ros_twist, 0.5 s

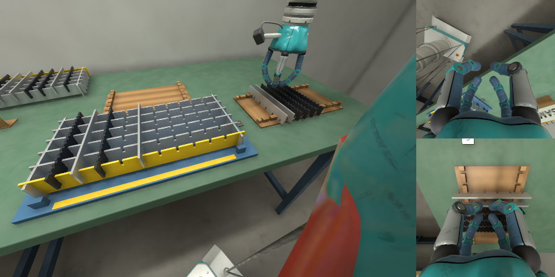R 297 -476 96, 1 2 -100, 34 -94 -2, 19, tips 0 -16 123, 16 0 123, 0 16 123, -16 0 123. L 381 370 165, 0 0 -100, 30 95 0, 27, tips 0 21 123, 20 0 123, 0 -20 123, -20 0 123. Base. Head -44 44. Camera 135 -57 268, 52 -50 -69, -70 -72 0

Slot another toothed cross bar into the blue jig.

right_twist: {linear: {x: -0.072, y: -0.201, z: -0.012}, angular: {x: 0.02, y: -0.01, z: 0.00}}
right_gripper: {position: 0.020}
right_thumb: {thumb_x: 0.000, thumb_y: 0.000, thumb_z: 0.000}
right_index: {index_x: 0.000, index_y: 0.000, index_z: 0.000}
right_middle: {middle_x: 0.000, middle_y: 0.000, middle_z: 0.000}
right_ring: {ring_x: 0.000, ring_y: 0.000, ring_z: 0.000}
left_twist: {linear: {x: 0.000, y: 0.000, z: 0.000}, angular: {x: 0.00, y: 0.00, z: 0.00}}
left_gripper: {position: 0.027}
left_thumb: {thumb_x: 0.000, thumb_y: 0.000, thumb_z: 0.000}
left_index: {index_x: 0.000, index_y: 0.000, index_z: 0.000}
left_middle: {middle_x: 0.000, middle_y: 0.000, middle_z: 0.000}
left_ring: {ring_x: 0.000, ring_y: 0.000, ring_z: 0.000}
cmd_vel: {linear: {x: 0.000, y: 0.000}, angular: {z: 0.000}}
head: {pan: 0.00, tilt: 0.00}
